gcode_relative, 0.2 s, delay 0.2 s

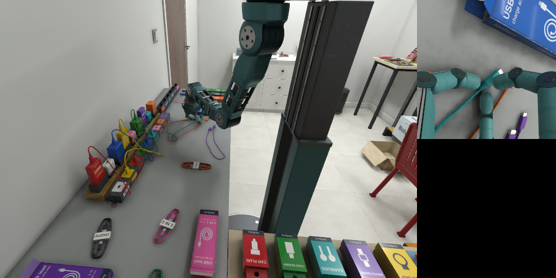R 301 -412 5, -34 -34 -88, -92 31 23, 19, tips 0 -18 137, 16 9 136, -15 9 136. Base. Camera 210 721 580, 3 -85 -53, -100 -4 1

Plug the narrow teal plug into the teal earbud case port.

G91 G1 X0.2 Y-0.2 Z-1.5 A0.0 B0.0 C0.0 S10.3
M100 (thumb) 0.0 3.8 -0.4
M100 (index) -2.9 -1.7 0.0
M100 (middle) 4.7 -2.8 -0.7
